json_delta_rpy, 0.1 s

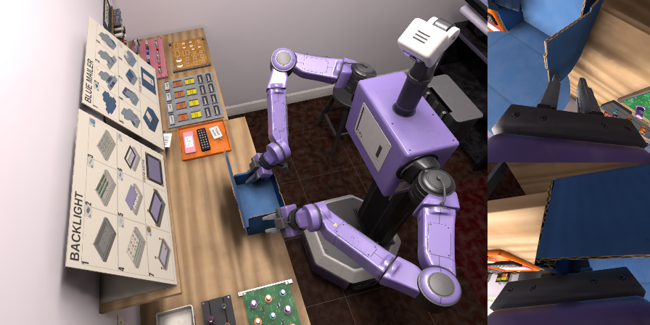R 539 -111 26, 55 -10 -83, 0 99 -12, 18. L 529 155 139, 57 -38 -73, 0 89 -47, 32. Base. Camera 661 615 1184, -8 -57 -82, -97 23 -6

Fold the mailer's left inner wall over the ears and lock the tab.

{"right": {"grip": 0.13}, "left": {"position": {"x": 0.1, "y": -5.6, "z": -4.7}, "rotation": {"roll": 1.3, "pitch": -0.2, "yaw": -0.1}, "grip": 0.57}}
